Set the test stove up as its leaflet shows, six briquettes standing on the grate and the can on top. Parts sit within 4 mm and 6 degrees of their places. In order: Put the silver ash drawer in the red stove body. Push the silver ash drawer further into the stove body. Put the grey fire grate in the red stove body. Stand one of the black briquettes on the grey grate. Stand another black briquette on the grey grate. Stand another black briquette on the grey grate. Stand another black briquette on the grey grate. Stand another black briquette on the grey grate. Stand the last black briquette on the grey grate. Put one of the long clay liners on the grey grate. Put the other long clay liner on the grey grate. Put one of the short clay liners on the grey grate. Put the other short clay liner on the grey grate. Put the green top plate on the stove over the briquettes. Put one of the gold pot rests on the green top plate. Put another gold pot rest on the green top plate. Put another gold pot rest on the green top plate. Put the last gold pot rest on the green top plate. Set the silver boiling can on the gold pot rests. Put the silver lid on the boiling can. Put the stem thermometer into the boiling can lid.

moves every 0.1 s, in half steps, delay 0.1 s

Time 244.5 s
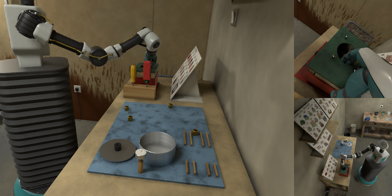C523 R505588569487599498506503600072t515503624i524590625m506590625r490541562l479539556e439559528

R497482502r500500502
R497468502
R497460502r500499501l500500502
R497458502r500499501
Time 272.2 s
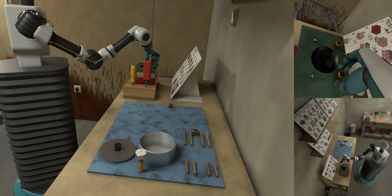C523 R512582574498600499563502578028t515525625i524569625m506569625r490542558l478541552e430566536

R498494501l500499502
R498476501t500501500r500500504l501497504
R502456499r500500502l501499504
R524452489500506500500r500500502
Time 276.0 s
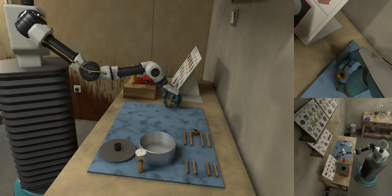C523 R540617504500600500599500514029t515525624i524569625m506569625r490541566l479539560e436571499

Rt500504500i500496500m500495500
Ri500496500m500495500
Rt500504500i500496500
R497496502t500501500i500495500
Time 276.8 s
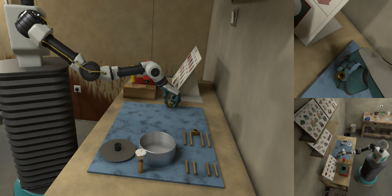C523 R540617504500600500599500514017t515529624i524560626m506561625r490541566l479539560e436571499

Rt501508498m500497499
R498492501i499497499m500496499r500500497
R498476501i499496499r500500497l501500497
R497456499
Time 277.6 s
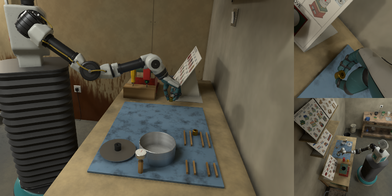C523 R540605504500600500599500514015t516531624i523562625m506561625r491540560l479539554e437570498

R492384498498502501500t499510498i500495499
R489384498498504501500l500501499
R486394497500504500500t500510497r500501499l500501499
R483410497500504500500
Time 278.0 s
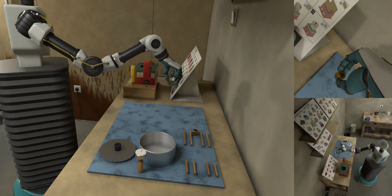C523 R539581504500600500599500512014t515531624i524561625m506561625r490541557l479540552e441564498

R481434494500506500500t501510497r500501499l500501499
R481456494500506500500
R488478496
hold
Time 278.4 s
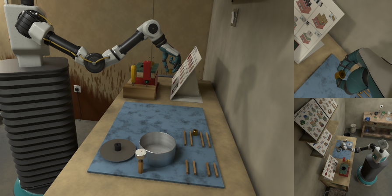C523 R535567502500600500600500509014t515532624i524561625m506561625r490542556l478541551e443561497

hold
hold
B498498505
B496495515
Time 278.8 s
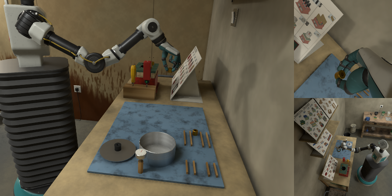C523 R535567502500600500600500508014t515532624i524561626m506561625r490542556l478541551e443560497

B493492526
B489489536
B486486545
B484483554
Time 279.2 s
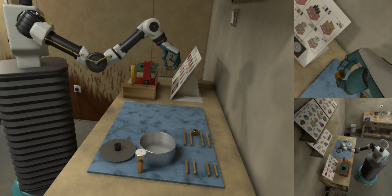C523 R536567512500600500599500516014t515532624i524561626m506561625r490542556l478541551e445560500

R496494501 B483481562
B481479568
B480477572
B479475575
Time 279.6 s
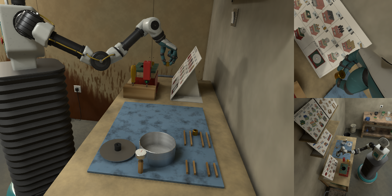C523 R534566535500600500594500533014t515532624i524561626m506561625r490542556l478541551e447560507

B478475578
B478475580
B479475578
B479475576
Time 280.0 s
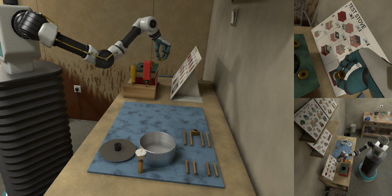C523 R526566564500600500584500554014t515532624i524561626m506561625r490542556l478541551e448560517

B480477572
B481479567
B483481560
B485483553
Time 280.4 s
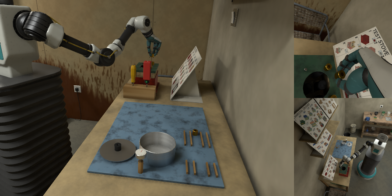C523 R513566590500600500570500571014t515532624i524561626m506561625r490542556l478541551e446560527

B487486544
B490490535
B493493524
B496496513
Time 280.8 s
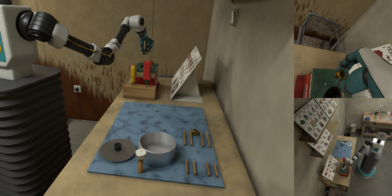C523 R501566604500600500559500580014t515532624i524561626m506561625r490542556l478541551e444560532

hold
hold
hold
R496504481501504497500
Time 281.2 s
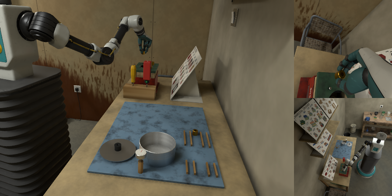C523 R499566606500600500558500582014t515532624i524561626m506561625r490542556l478541551e444560533

R495514465501510494500
R494528463500510493500
R495538475499506496500
R497538488
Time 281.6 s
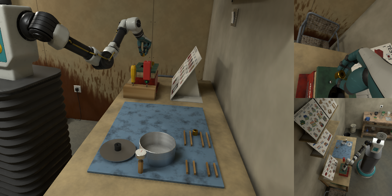C523 R499569602503600500561498579014t515532624i524561626m506561625r490542556l478541551e444566528

R498528497500502500500
R497512499
hold
R496496498
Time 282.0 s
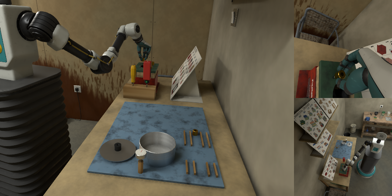C523 R499577600504600500563497578014t515532624i524561626m506561625r490542556l478541551e443570525

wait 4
R496494501
hold
hold
hold
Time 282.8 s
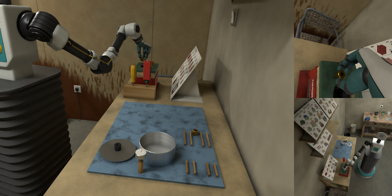C523 R499577600504600500563497578014t515532624i524561626m506561625r490542556l478541551e443570525

R499500498504500502500
R498502497507500503500
R498508497505500504500
R498510497504500502500t501509498i499495498m499494498r500501500
R499512498
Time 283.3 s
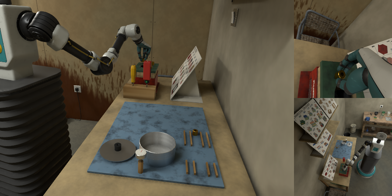C523 R499578600502600503563496578014t515532624i524561626m506561625r490542556l478541551e444572523

R497512499
R497512499
R497508499
hold
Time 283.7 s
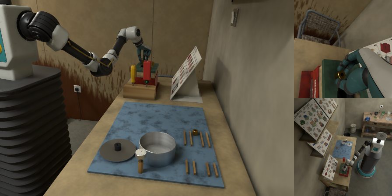C523 R499582600502600504563496578014t515531624i524561625m505560625r490543556l478541551e443573521

hold
Rt501508498i499497499m500497498
Rt500503500i500499500m500499500
Rt500499500i500501500m500501500
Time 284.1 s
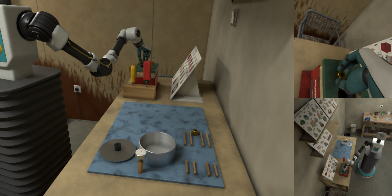C523 R499582600502600504563496578014t515531624i524561625m505560625r490543556l478541551e443573521

Rt500497500i500503500m500503500
Rt500495500i500505500m500505500
Rt500493500i500507500m500509500r500499502l500500503
Rt500496500m501506500r500498506l500499503
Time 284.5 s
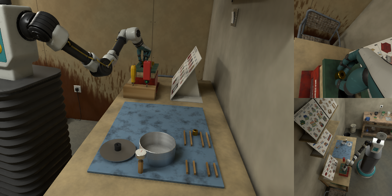C523 R499582600502600504563496578020t515528625i524564625m505563625r490543556l478541551e443573521

Rr500499505l501498506
Rr500499503l500499503
Rr500500502
R496494498r500500502l500500502
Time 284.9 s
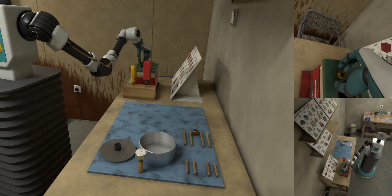C523 R499582600502600504563496578030t515524625i524569625m506569625r490541561l478540556e443573521

R496476498r500500502
R498452497r500500502
R506428491500496500500r500500502l500500502
R512416482500490500500
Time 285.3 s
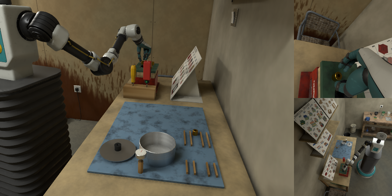C523 R499576600502600504563496578030t515524625i524569625m506569625r490541564l478540558e444572522

R524412464500482500500r500500502
R535414449498476501500r500499501l501499501
R546422439498470501500
R550430434498466501500
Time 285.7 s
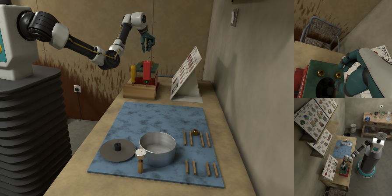C523 R505559592501600503551497586030t515524625i524569625m506569625r490540566l479539560e454562520

R553440429497466499500
R552446428499466498500
R547460434500468500500
R541470443500472500500
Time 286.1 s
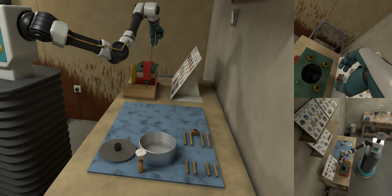C523 R517548577501600502528498596030t515524625i524569625m506569625r490540566l479539560e467550509

R531484457500478500500
R520492469500484500500
R510498483
R502496492500498500500
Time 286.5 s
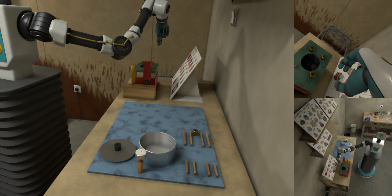C523 R524545569500600502513498599030t515524625i524569625m506569625r490540566l479539560e472543503

hold
hold
R497498499
R497506499e501508504
R496522501e502522503
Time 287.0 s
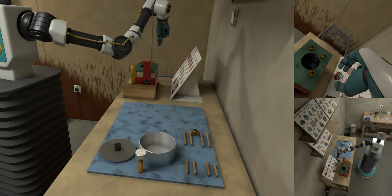C523 R524545568500600502513498599030t515524625i524569625m506569625r490540566l479539560e472543502

R496538501498500501500e503540501
R497548499e505546494
R497550499e506548491
R498542497e506544491
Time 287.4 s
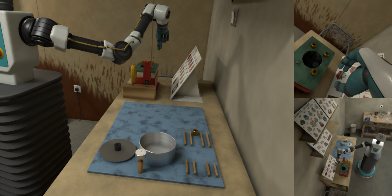C523 R524554569500600501513499599030t515524625i524569625m506569625r490540566l479539560e473550502

R498538497e507542493
R496534498e507542495
R496534498e508542494
R496536498e509542492
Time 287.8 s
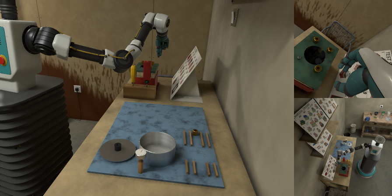C523 R524564569500600501513499599030t515524625i524569625m506569625r490540566l479539560e474560500

R496532498e509540492
R498518497e509534499
R497502495502500499500
hold
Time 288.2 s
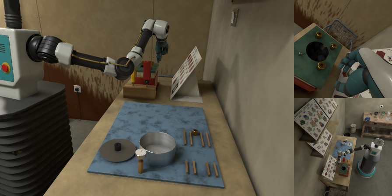C523 R524571569500600501513499599030t515524625i524569625m506569625r490540566l479539560e476568499

hold
R496498498
hold
B499499500
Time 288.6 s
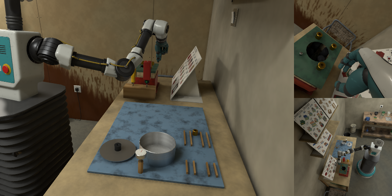C523 R524570568500600502513498599030t515524625i524569625m506569625r490540566l479539560e476569498

B496496494
B491491484
B485485473
B479480464
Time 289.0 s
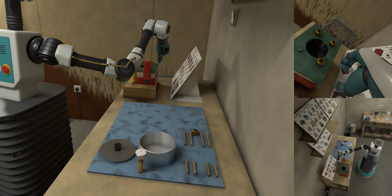C523 R526570563500600501515499599030t515524625i524569625m506569625r490540566l479539560e478569493

B474476456
B471474451
B469472449
B470472449
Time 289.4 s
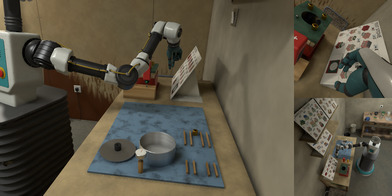C523 R541571526500600502528498596030t515524625i524569625m506569625r490540566l479539560e483569463

B471474451
R497498502 B474477456
B479481463
B485485472
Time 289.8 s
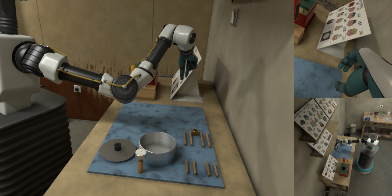C523 R550571483501600502541498591030t515524625i524569625m506569625r490540566l479539560e484569430

B491491484
hold
hold
hold
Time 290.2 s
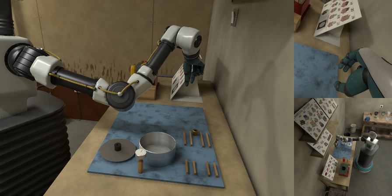C523 R552570465501600502546498589030t515524625i524569625m506569625r490540566l479539560e483569417

hold
hold
hold
hold
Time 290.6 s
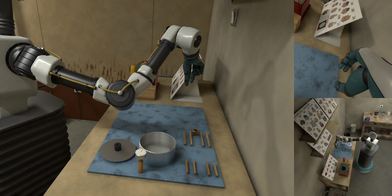C523 R552571467501600502546498589030t515524625i524569625m506569625r490540566l479539560e484569417

hold
R502502482500494500500t500498500i500502500m500502500
R507510461500486500500
R514528442500480500500
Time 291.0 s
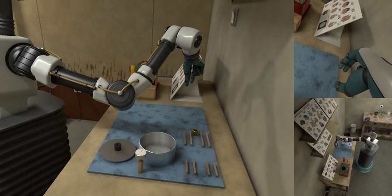C523 R553571465501600502545498589030t515524625i524570625m506570625r490540566l479539560e484568416

R515546437500478500500
R514562435497478499500
R514570439497478499500
R511578446500480500500
